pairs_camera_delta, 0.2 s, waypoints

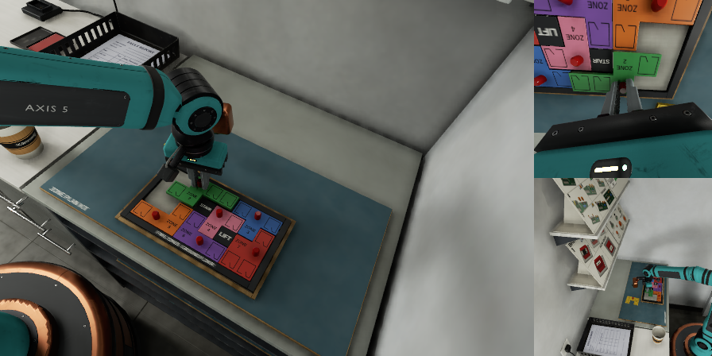R -146 9 668, -11 58 81, -97 -22 3, 13. Camera 614, 11 -57 -81

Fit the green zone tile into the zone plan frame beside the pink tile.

position x=+0 y=+4 z=+5 grip=-12
